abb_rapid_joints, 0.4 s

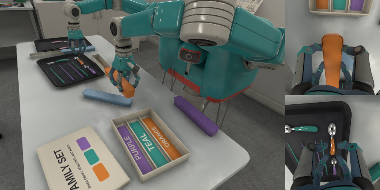R joints 69 91 -68 91 99 -81 -124, 461 -515 67, 1 0 -100, -77 64 -1, 35, tips 0 -24 124, 24 0 123, 0 24 123, -24 0 123. L joints 115 25 -92 92 -69 73 130, 406 -25 98, -1 0 -100, 71 70 -1, 57, tips 0 35 123, 35 0 122, 0 -35 122, -35 0 122. Torso joints 299. Base. Camera 663 496 455, -45 -68 -57, -85 52 6
T_ROB_R: MoveAbsJ [68.8,90.7,-68.1,90.8,98.9,-80.9,-124.4], vmax, fine, tool0;
T_ROB_R: g_MoveTo 34.7;
T_ROB_R: Set_thumb [0.0,-24.0,123.5];
T_ROB_R: Set_index [24.2,0.0,122.7];
T_ROB_R: Set_middle [0.0,24.1,122.8];
T_ROB_R: Set_ring [-23.7,0.0,122.7];
T_ROB_L: MoveAbsJ [114.6,25.2,-92.4,92.3,-69.0,72.6,129.9], vmax, fine, tool0;
T_ROB_L: g_MoveTo 56.6;
T_ROB_L: Set_thumb [0.0,34.9,122.6];
T_ROB_L: Set_index [35.3,0.0,122.1];
T_ROB_L: Set_middle [0.0,-35.1,122.1];
T_ROB_L: Set_ring [-35.3,0.0,122.2];
Set_torso [299.0];
Set_base [0.0,0.0,0.0];

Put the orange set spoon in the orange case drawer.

T_ROB_R: MoveAbsJ [68.3,89.4,-71.5,92.6,97.8,-76.7,-124.2], vmax, fine, tool0;
T_ROB_R: g_MoveTo 35.0;
T_ROB_R: Set_thumb [0.0,-24.1,123.5];
T_ROB_R: Set_index [24.1,0.0,123.1];
T_ROB_R: Set_middle [0.0,25.0,123.1];
T_ROB_R: Set_ring [-24.8,0.0,123.3];
T_ROB_L: MoveAbsJ [114.6,25.3,-92.4,92.5,-69.0,72.4,129.9], vmax, fine, tool0;
T_ROB_L: g_MoveTo 41.9;
T_ROB_L: Set_thumb [0.0,9.3,112.7];
T_ROB_L: Set_index [-2.7,-3.0,103.2];
T_ROB_L: Set_middle [2.0,1.9,103.7];
T_ROB_L: Set_ring [1.7,-3.0,104.2];
